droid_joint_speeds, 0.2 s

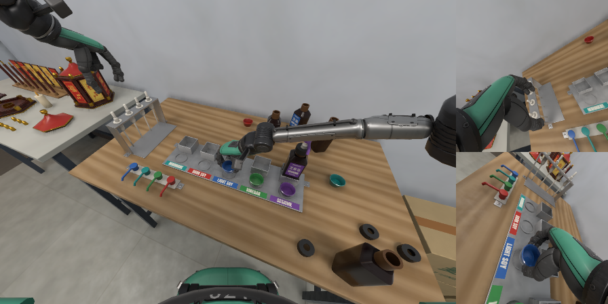R joints 98 35 -116 103 68 -31 27, 482 -4 53, 1 0 -100, 59 81 0, 44, tips 15 17 124, 24 75 125, 6 77 126, -10 42 56, -22 42 51. L joints 102 65 -75 87 85 -75 11, 578 348 330, -1 0 -100, -98 20 1, 66, tips 15 -6 124, 24 -87 126, 6 -87 126, -10 -41 66, -22 -39 60. Torso joints 265. Base. Head 0 41. Camera 128 0 518, 68 0 -73, 0 -100 0

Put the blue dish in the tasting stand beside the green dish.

[-0.13, -0.01, -0.01, 0.00, -0.22, 0.04, 0.13, 0.70, 0.000, 0.000, 0.000, 0.000, 0.000, 0.000, 0.000, 0.000, 0.000, 0.000, 0.000, 0.000, 0.000, 0.000, 0.000, 0.00, 0.00, 0.00, 0.00, 0.00, 0.00, 0.00, 0.31, 0.000, 0.000, 0.000, 0.000, 0.000, 0.000, 0.000, 0.000, 0.000, 0.000, 0.000, 0.000, 0.000, 0.000, 0.000, 0.000, 0.000, 0.000, 0.00, 0.00, 0.00]
